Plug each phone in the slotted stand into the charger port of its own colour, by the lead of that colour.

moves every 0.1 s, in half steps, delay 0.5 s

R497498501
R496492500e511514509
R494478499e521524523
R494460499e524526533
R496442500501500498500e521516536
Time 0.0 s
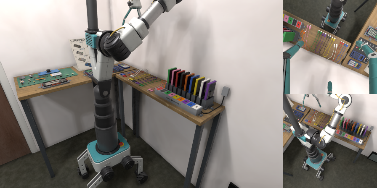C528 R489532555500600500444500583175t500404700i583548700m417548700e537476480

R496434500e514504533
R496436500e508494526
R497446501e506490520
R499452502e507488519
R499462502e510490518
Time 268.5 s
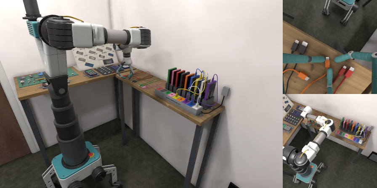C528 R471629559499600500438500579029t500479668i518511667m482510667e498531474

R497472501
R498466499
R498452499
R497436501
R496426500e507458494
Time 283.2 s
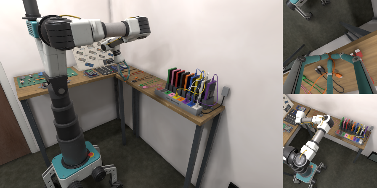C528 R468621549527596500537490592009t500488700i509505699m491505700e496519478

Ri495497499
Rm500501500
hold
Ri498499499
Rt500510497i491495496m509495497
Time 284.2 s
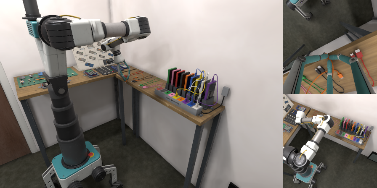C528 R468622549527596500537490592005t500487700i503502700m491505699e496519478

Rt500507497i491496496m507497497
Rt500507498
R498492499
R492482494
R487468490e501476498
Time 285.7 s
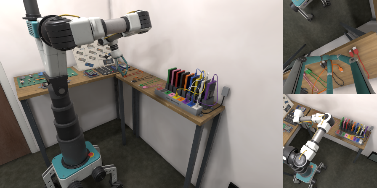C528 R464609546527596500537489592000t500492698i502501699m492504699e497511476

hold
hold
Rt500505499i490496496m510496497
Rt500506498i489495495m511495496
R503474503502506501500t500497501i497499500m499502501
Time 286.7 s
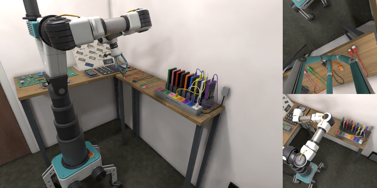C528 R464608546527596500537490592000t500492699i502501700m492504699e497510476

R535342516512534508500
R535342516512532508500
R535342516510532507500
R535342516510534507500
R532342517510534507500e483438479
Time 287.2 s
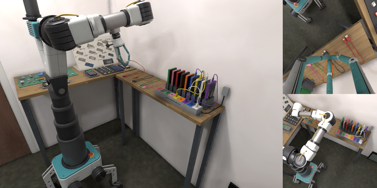C528 R469586549523597501552486584000t500492699i502501700m492504699e499497469

R533342515512534508500e479436484
R523350502510532507500e479438477
R508364482510530507500e484442468
R486398454506522505500
R464438429503514503500
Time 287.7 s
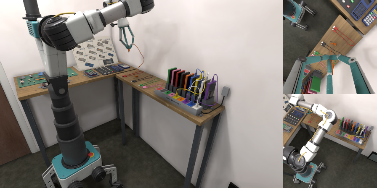C528 R477553552518598505571484568000t500492699i502501700m492504699e497484463

R448474411500506504500
R443496404
R449508400498500504500
R460516396497500503500e525500421
R484528390496510505500e529508408
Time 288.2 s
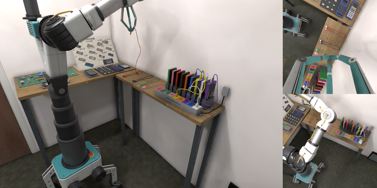C528 R479526549515599508585483551000t500492698i502501700m492504699e495472456

R511540380495524506500
R543552377494534508500
R572562377496540509500
R590568380496542509500
R596570381496542509500
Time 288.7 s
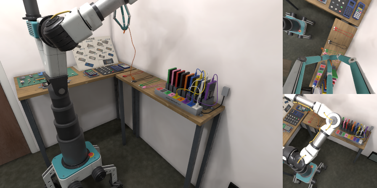C528 R470526529513599508586485549000t500492698i502501700m492504699e499471440

R598568382494542508500e515570366
R598568382494540508500e504570366
R598568382495540506500
R598570382495540506500
R598570382495542506500
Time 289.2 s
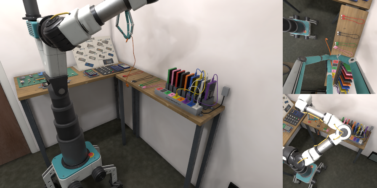C528 R482538503508600503596491527000t500492698i502501700m492504699e507482413

R600568383495542506500
R601568384495542506500
R604566387495544506500
R606558412493546497500e477538445
R607544448488548483500
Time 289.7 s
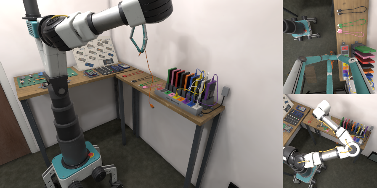C528 R503553478502600498600498498000t500492698i502501700m492504699e506497387

R604526493482548468500
R600512532476550456500
R594502558475550449500
R592496573474548446500
R589494576479538451500e537474622
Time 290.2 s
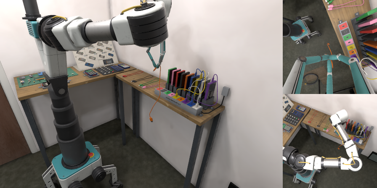C528 R525567455497600495594501466000t500492698i502501700m492504699e501508372

R583494573485524460500
R579496567494508469500
R577498563500498476500
R576500561503490479500
R574502560505488480500
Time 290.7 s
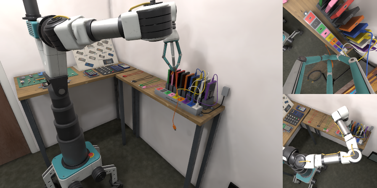C528 R548569461522595476572468438000t500492698i502501700m492504699e510504393

R560510552505490485500e506510536
R541522536503492488500e505508528
R521524521e503510517
hold
hold
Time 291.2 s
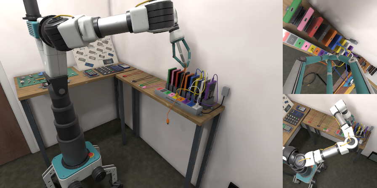C528 R566569475538588471561452437000t500492698i502501700m492504699e513503409

hold
hold
hold
hold
hold
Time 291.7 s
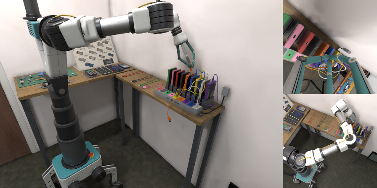C528 R574573481545586474561449439000t500492698i502501700m492504699e513504413

R496496500
hold
hold
hold
hold
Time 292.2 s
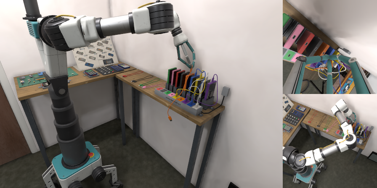C528 R574573481545585474561449439000t500492698i502501700m492504699e513504413

hold
hold
hold
hold
hold
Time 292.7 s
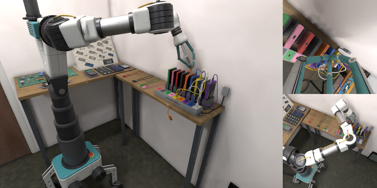C528 R574573481545585474561450439000t500492698i502501700m492504699e513504413

R493504501502504490500
R491512500503508484500
R489518499502508481500
R494516499
R496514500
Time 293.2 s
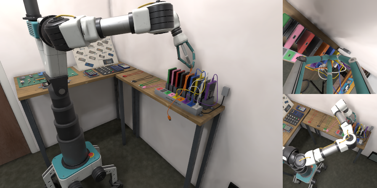C528 R574573481545586474561450439000t500492698i502501700m492504699e513504413

R496510500
hold
hold
hold
R496506500500500500500
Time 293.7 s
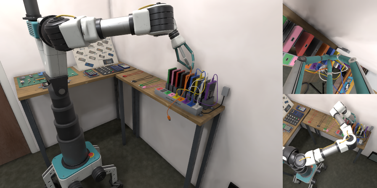C528 R574575481551581473554445436000t500492698i502501700m492504699e514506412

R496510500
R493514501
R493516501
R493518501t500505498i488492494m510493496
R495520502t500506498i487491494m511492495
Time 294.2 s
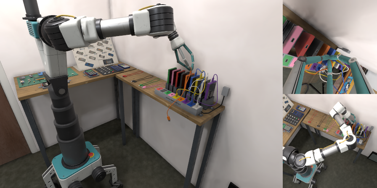C528 R574576481552581473553445436000t500493698i502502700m492504699e514507412

Rt500507498i485490493m513491495
R496514500t500508497i484489492m514490494
Rt500508497i482488491m514489494
Rt500509496i481487490m516488493
Rt500510496i479486489m517487492
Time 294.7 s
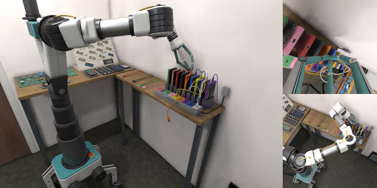C528 R573578482552581473553445436000t500494698i503503700m493506699e514508412

Rt500510496i478485489m518487492
R496512498t500511496i477485488m519486491
Rt500512495i475484487m520485490
R496508498t500513495i474483486m522484489
R499502497t500514494i473482485m523483488
R502496496
R502492495
R502490496
R499490497i473483485
hold
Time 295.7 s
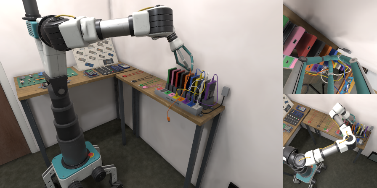C528 R573578482553581473553444436000t500497697i503504700m494506698e514508413

hold
hold
hold
hold
Rt500513495i476486487m520487490
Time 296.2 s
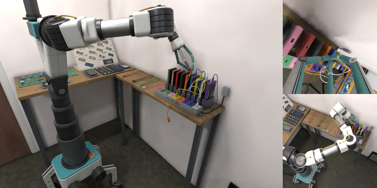C528 R574578481552581473553445436000t500496697i503502700m494505698e514508412

Rt500503498i490494493m509493495
Rt500492502i506503499m496501500
Rt500488503i511506500m491504501
Ri512508500m490505502
Rm492505502
Rt500499500i502502500m495503501
hold
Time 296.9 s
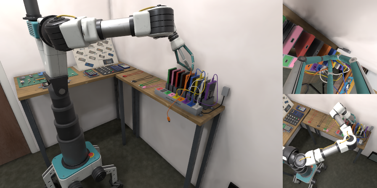C528 R574577481552581473553445436000t500493697i504501699m494504698e514508412

Ri499499500
Rm500501500
hold
Rm501500500
hold
